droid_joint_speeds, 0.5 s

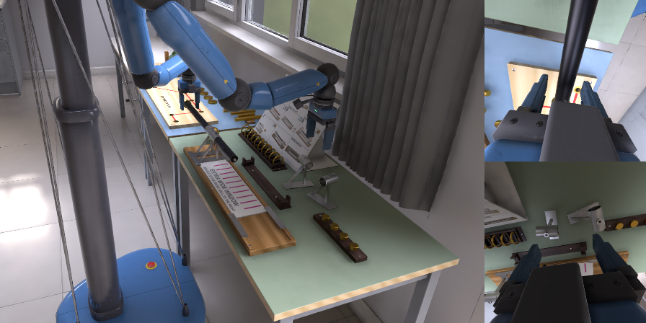R joints -2 31 71 0 -102 2, 618 -192 204, 0 0 -100, 0 -100 0, 94. L joints 43 6 92 0 -98 -134, 364 482 110, 0 -1 -100, -100 1 0, 60. Torso joints 763. Base. Camera -132 -1263 781, 36 81 -46, 92 -38 4

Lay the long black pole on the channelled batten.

[0.00, 0.00, 0.00, 0.00, 0.00, 0.00, 0.00, 0.24, 0.30, -0.39, 0.00, 0.10, -0.24, 0.36, 0.000, 0.000, 0.000, 0.000]
